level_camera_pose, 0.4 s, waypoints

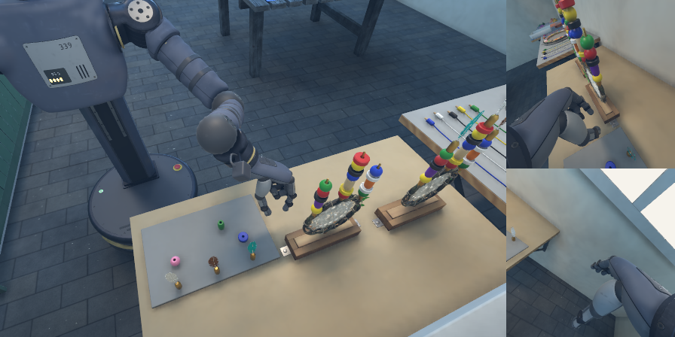R -514 327 170, 0 100 0, 41 0 -91, 96, tips 15 -12 123, 21 106 124, 4 106 125, -13 107 122, -28 104 102. L 61 507 302, 9 94 -32, -96 -1 -29, 14, tips 15 -26 124, 15 -68 126, 7 -43 74, -10 -40 66, -22 -39 59. Base. Camera 1362, 1 77 64, 100 -2 0
R371582292500600500541500409096t500500500i500500500m500500500r500500500l500500500 L515627326509594468404499471014t500500500i500500500m500500500r500500500l500500500 B500500500

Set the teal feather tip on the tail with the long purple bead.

L499644316515594470411500455014t501500500i500501499
